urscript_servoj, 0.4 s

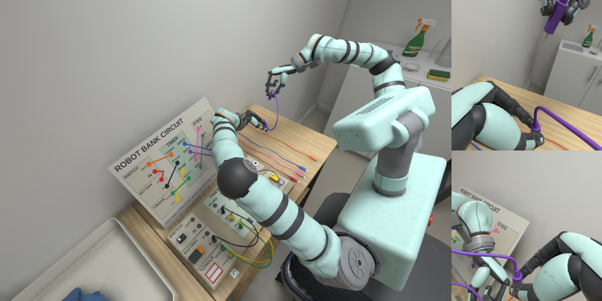R joints 131 82 -77 105 131 -59 61, 550 -102 1122, -4 54 -84, 92 34 18, 2, tips 13 28 104, 13 48 106, 6 37 55. L joints 142 44 -122 78 -2 62 145, 537 -58 999, -67 -43 -61, -61 78 12, 1, tips 12 -29 104, 14 -48 105, 5 -37 54. Torso joints 103. Base. Camera 221 446 1568, 48 -43 -77, -74 -67 -9
servoj([2.2907, 1.4324, -1.3359, 1.8250, 2.2812, -1.0372, 1.0601]) # right
rq_move(250) # right
set_thumb([0.013, 0.028, 0.104]) # right
set_index([0.013, 0.048, 0.106]) # right
set_middle([0.006, 0.037, 0.055]) # right
servoj([2.4742, 0.7681, -2.1285, 1.3675, -0.0281, 1.0829, 2.5373]) # left
rq_move(251) # left
set_thumb([0.012, -0.029, 0.104]) # left
set_index([0.014, -0.048, 0.105]) # left
set_middle([0.005, -0.037, 0.054]) # left
set_torso([0.103])
set_base([0.000, 0.000, 0.0000])

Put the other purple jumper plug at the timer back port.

servoj([2.2932, 1.3251, -1.3654, 1.9687, 2.1109, -0.9043, 1.2876]) # right
rq_move(255) # right
set_thumb([0.014, 0.036, 0.102]) # right
set_index([0.014, 0.042, 0.104]) # right
servoj([2.4899, 0.9828, -2.1899, 1.4405, -0.1480, 1.1815, 2.4314]) # left
rq_move(255) # left
set_thumb([0.015, -0.041, 0.100]) # left
set_index([0.015, -0.036, 0.101]) # left
set_middle([0.005, -0.038, 0.053]) # left
set_base([0.000, 0.000, -0.0002])
